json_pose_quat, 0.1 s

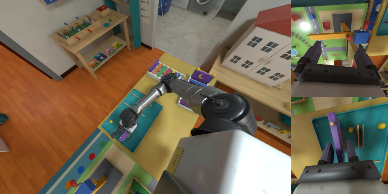R 337 -55 124, 1 32 -95, 100 -3 1, 36. L 349 383 329, 8 -5 -100, -28 -96 2, 94. Base. Head -57 64. Camera 194 -51 795, 24 -36 -90, -84 -55 0
{"right": {"position": [0.337, -0.055, 0.124], "rotation": [0.110, -0.706, -0.689, -0.117], "gripper": 0.036}, "left": {"position": [0.349, 0.383, 0.329], "rotation": [0.018, 0.989, -0.141, 0.045], "gripper": 0.094}, "base": [0.000, 0.000, 0.000], "head": [-0.993, 1.125]}

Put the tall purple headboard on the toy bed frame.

{"right": {"rotation": [0.110, -0.707, -0.689, -0.117], "gripper": 0.000}, "head": [-0.991, 1.125]}
